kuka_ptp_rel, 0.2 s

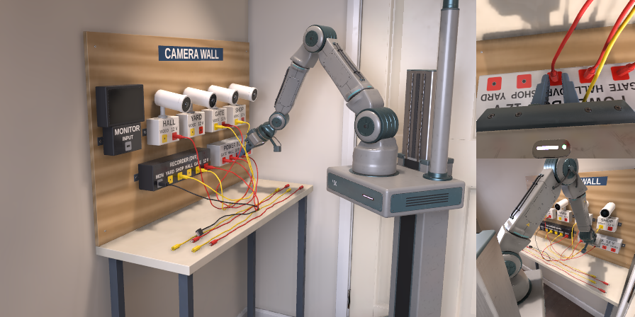R joints 70 36 4 120 -29 -25 13, 344 -518 162, 50 -55 -67, 75 67 0, 20. Torso joints 539. Base. Camera 1076 1418 542, -34 -92 -19, -94 35 0

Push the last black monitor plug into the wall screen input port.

PTP_REL {A1 -0.05, A2 -0.03, A3 -0.03, A4 0.03, A5 0.07, A6 -0.01, A7 -0.04}
GRIP(25.8)
